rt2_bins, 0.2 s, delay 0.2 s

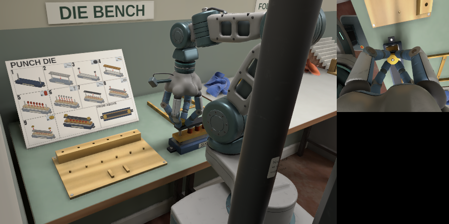R 391 52 106, 0 0 -100, 70 -71 0, 24, tips 0 -22 157, 22 0 157, 0 21 157, -21 0 157. Base. Camera -296 411 514, 81 -37 -44, -40 -92 4

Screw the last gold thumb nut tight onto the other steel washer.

0 128 128 128 128 128 119 239 128 129 127 125 128 126 128 125 126 131 128 126 128 128 128
